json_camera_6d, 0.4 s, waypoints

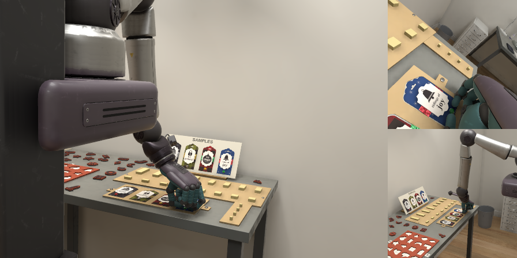R -23 219 933, -5 99 14, 93 10 -35, 6, tips 17 31 106, 18 60 107, 6 43 67, -10 42 60, -22 40 54. Base. Camera 348, 6 -99 -15
{"arm": {"position": [-0.023, 0.219, 0.933], "rotation": [0.360, -0.113, 0.926, 0.931, 0.101, -0.350], "gripper": 0.006, "thumb": [0.017, 0.031, 0.106], "index": [0.018, 0.060, 0.107], "middle": [0.006, 0.043, 0.067], "ring": [-0.010, 0.042, 0.060], "little": [-0.022, 0.040, 0.054]}, "base": [0.000, 0.000, 0.000]}

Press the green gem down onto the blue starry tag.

{"arm": {"position": [-0.032, 0.208, 0.935], "rotation": [0.361, -0.115, 0.926, 0.926, 0.164, -0.340], "gripper": 0.006, "thumb": [0.017, 0.032, 0.106], "index": [0.017, 0.062, 0.109], "middle": [0.006, 0.043, 0.072], "ring": [-0.010, 0.042, 0.062], "little": [-0.022, 0.040, 0.056]}, "base": [0.000, 0.000, 0.000]}
